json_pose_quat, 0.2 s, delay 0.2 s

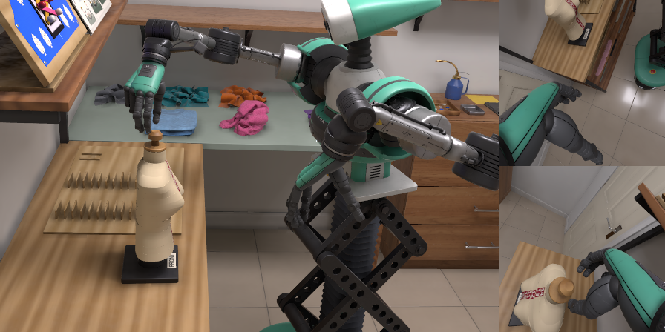R 582 40 395, 1 0 -100, 57 82 1, 49, tips 15 15 125, 24 79 125, 7 79 126, -10 40 66, -21 39 59. L 338 494 362, -23 27 -93, -60 72 36, 96, tips 15 12 123, 21 -106 124, 4 -106 125, -13 -107 122, -28 -104 102. Base. Camera 843 1387 910, -32 -85 -41, -94 33 6
{"right": {"position": [0.582, 0.040, 0.395], "rotation": [0.003, 0.298, 0.955, 0.003], "gripper": 0.049, "thumb": [0.015, 0.015, 0.125], "index": [0.024, 0.079, 0.125], "middle": [0.007, 0.079, 0.126], "ring": [-0.010, 0.040, 0.066], "little": [-0.021, 0.039, 0.059]}, "left": {"position": [0.338, 0.494, 0.362], "rotation": [0.064, 0.334, -0.925, -0.169], "gripper": 0.096, "thumb": [0.015, 0.012, 0.123], "index": [0.021, -0.106, 0.124], "middle": [0.004, -0.106, 0.125], "ring": [-0.013, -0.107, 0.122], "little": [-0.028, -0.104, 0.102]}, "base": [0.000, 0.000, 0.000]}

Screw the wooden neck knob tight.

{"right": {"position": [0.582, 0.040, 0.387], "gripper": 0.050, "thumb": [0.015, 0.014, 0.125]}}
